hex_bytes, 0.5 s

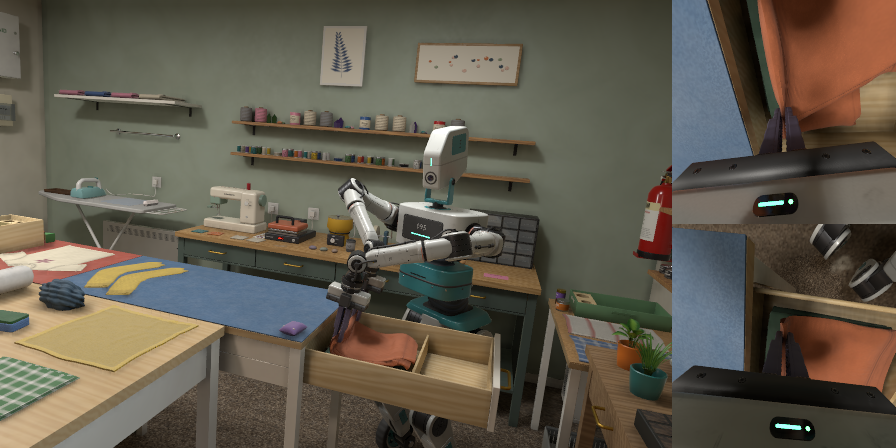R 119 613 1622, -17 98 6, 93 18 -33, 7. L 54 614 1430, -16 99 6, 93 17 -32, 7. Base. Camera 724, 1 17 98, 100 -8 0

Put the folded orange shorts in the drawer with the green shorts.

7FD76998F874809802F687FA7649978757F6801F71800800800
